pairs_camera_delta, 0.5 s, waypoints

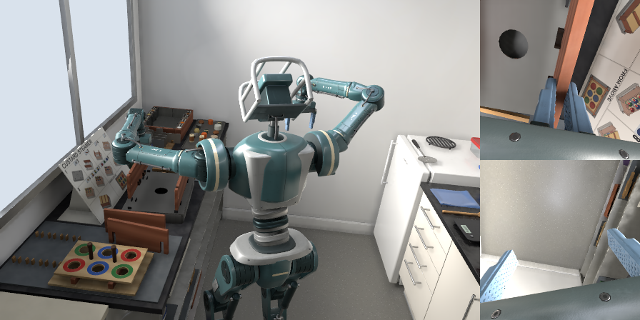R 269 -151 1866, -6 89 44, -94 9 -32, 110. L -450 -1 1827, -7 90 44, -100 -8 1, 11. Base. Camera 1838, 6 -90 -44

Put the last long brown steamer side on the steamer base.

R: position x=+0 y=+0 z=+0 | L: position x=-1 y=+17 z=+8 rotation rx=+0.0 ry=+0.0 rz=-0.1 grip=-11 | base forward=+0 left=+0 turn_left=+0.0
